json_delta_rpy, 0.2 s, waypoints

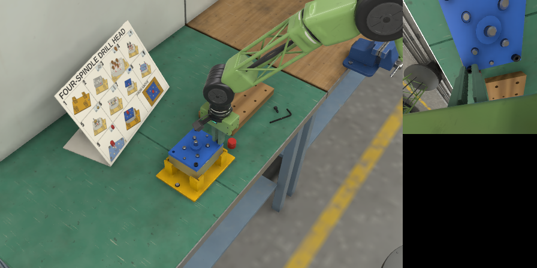R 917 167 112, 0 0 -100, 97 -24 0, 10. Base. Camera 586 1025 1202, 27 -60 -75, -91 -42 0

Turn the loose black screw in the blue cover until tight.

{"arm": {"position": {"x": -0.9, "y": -0.4, "z": 0.0}, "rotation": {"roll": 0.0, "pitch": 0.0, "yaw": -19.5}, "grip": 0.00}, "base": {"forward": 0.0, "left": 0.1, "turn_left": 0.0}}
